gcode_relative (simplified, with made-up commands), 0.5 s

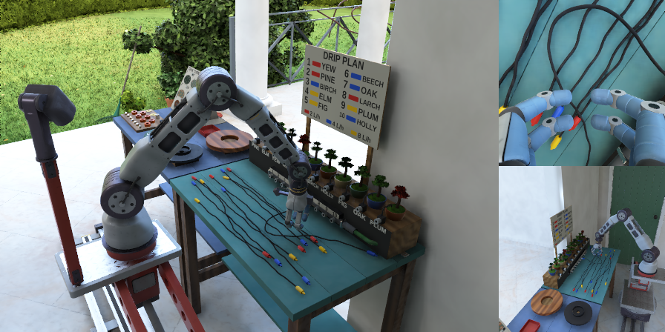R 89 -544 51, 6 -12 -99, 51 -85 13, 21, tips 18 -19 130, 18 18 130, -18 19 130, -18 -19 131. Base. Camera -831 299 915, 73 -50 -46, -56 -83 0

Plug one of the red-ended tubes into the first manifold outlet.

G91 G1 X-34.1 Y31.2 Z-7.1 A-2.3 B-1.2 C-18.8 S21.6
